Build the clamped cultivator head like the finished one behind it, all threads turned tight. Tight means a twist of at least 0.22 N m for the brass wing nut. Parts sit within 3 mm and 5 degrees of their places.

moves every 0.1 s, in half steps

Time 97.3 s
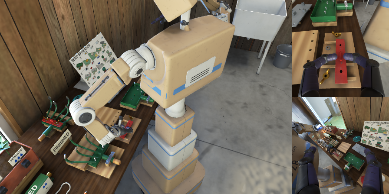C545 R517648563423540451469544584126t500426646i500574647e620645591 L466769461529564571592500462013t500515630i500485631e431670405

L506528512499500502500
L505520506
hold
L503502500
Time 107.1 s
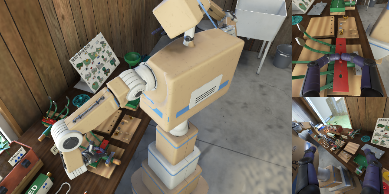C545 R516647530423540451469544584126t500426646i500574647e620645558 L433756415527560575594502465000t500509630i500492631e427657367

L482508507
L495508504
L501506498
hold
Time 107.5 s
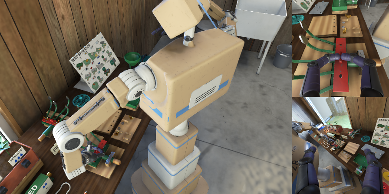C545 R516647530423540451469544584126t500426646i500574647e620645558 L431759416527560576594502465000t500509630i500492631e427660368

hold
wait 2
L503498500
L503500500
L503502500
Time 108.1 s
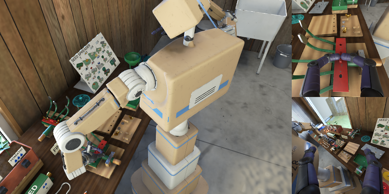C545 R516647530423540451469544584126t500426646i500574647e620645558 L431759416527560576594502465000t500509630i500492631e428661368

L501502498
L501502498
L503502500
L503506500
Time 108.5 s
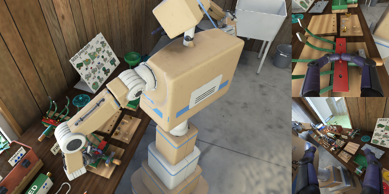C545 R516647530423540451469544584126t500426646i500574647e620645558 L431760416527560576594502465000t500509630i500492631e428662368

L503508500
L503508500
L503508500
L503508500
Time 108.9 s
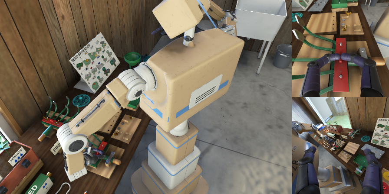C545 R516647530423540451469544584126t500426646i500574647e620645558 L431763416527560576594502465000t500509630i500492631e429665369

L501508498
L501504498
L503502500
L503502500
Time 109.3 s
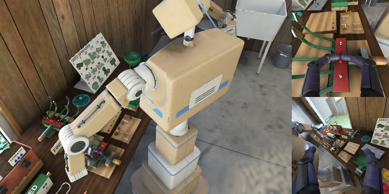C545 R516647530423540451469544584126t500426646i500574647e620645558 L431765416527560576594502465000t500509630i500492631e430667369

hold
L501500498
hold
L501496498
hold
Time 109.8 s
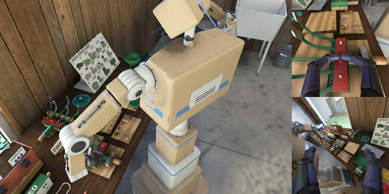C545 R516648530423540451469544584126t500426646i500574647e620645558 L431765416527560576594502465000t500509630i500492631e430667369

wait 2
Lt500483486i500525480
hold
Lt500484487i500524482
L503498500t500492494i500513492
Lt500501500i500501500
Lt500503500i500498500
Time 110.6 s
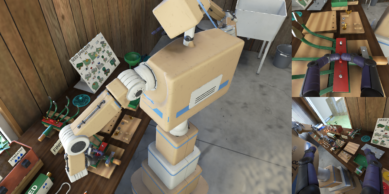C545 R516647530423540451469544584126t500426646i500574647e620645558 L431765416527560576594502465002t500510630i500492631e430667369

Lt500505500i500495500
Lt500506500i500492499
hold
Lt500502500i500496500
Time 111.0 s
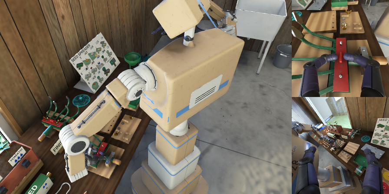C545 R516647530423540451469544584126t500426646i500574647e620645558 L431765416527560576594502465015t500516630i500485630e430667369

Li500499500
Lt500499500
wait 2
L500472493t500505500i500495500
L498446489
L498424489
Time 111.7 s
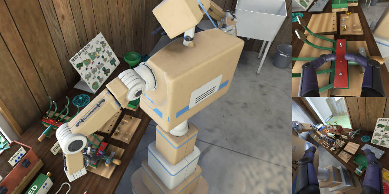C545 R516647530423540451469544584126t500426646i500574647e620645558 L430760415526560575594502465021t500519630i500481631e428662368

L499414494499500502500
L502416507485504511500
L511428518469508519500
L524452525457514525500
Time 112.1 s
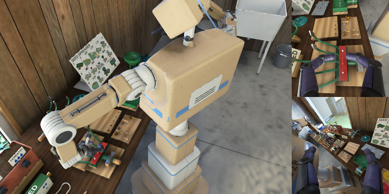C545 R516647530423540451469544584126t500426646i500574647e620645558 L430745416523570568593505464025t500521630i500480631e425639362

L527474527448516527500
L526488529446518527500
L523494529444520526500
L522496528445520524500
